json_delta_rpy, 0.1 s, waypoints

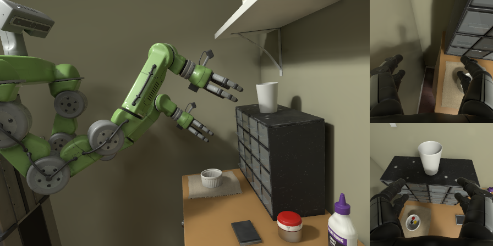R 696 22 387, 82 11 -56, 13 -99 -1, 104, tips 19 -60 147, 18 60 147, -18 60 147, -18 -60 147. L 621 305 182, 74 9 -67, 12 -99 0, 117, tips 19 67 146, 18 -66 147, -18 -67 147, -18 67 147. Camera 530 -804 471, 0 98 -20, 99 -3 -12

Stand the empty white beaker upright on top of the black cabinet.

{"right": {"position": {"x": -6.6, "y": -1.2, "z": 1.3}, "rotation": {"roll": -0.2, "pitch": 0.4, "yaw": -0.1}, "thumb": {"thumb_x": 0.0, "thumb_y": -0.2, "thumb_z": 0.0}, "index": {"index_x": 0.0, "index_y": 0.6, "index_z": -0.1}, "middle": {"middle_x": 0.0, "middle_y": 0.6, "middle_z": -0.1}, "ring": {"ring_x": 0.0, "ring_y": -0.4, "ring_z": -0.1}}, "left": {"position": {"x": -0.2, "y": 0.8, "z": -0.4}, "rotation": {"roll": 0.1, "pitch": 0.0, "yaw": -0.1}, "thumb": {"thumb_x": 0.0, "thumb_y": -0.1, "thumb_z": 0.0}, "index": {"index_x": 0.0, "index_y": -0.2, "index_z": 0.0}, "middle": {"middle_x": 0.0, "middle_y": 0.4, "middle_z": 0.0}, "ring": {"ring_x": 0.0, "ring_y": -0.6, "ring_z": -0.1}}}
